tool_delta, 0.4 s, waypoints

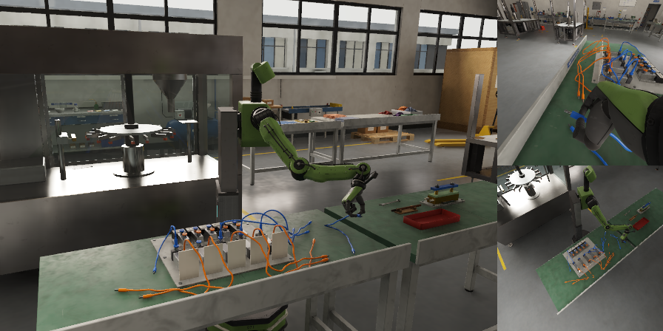R 479 631 1620, 25 88 -41, -93 9 -36, 0, tips 17 36 106, 19 56 108, 7 44 63, -10 44 55. Base. Camera 1629, 0 24 97, 100 -1 0

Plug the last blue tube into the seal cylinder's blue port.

R566462440515506484501t502512494i503487492m500500500r500500500 B500500500
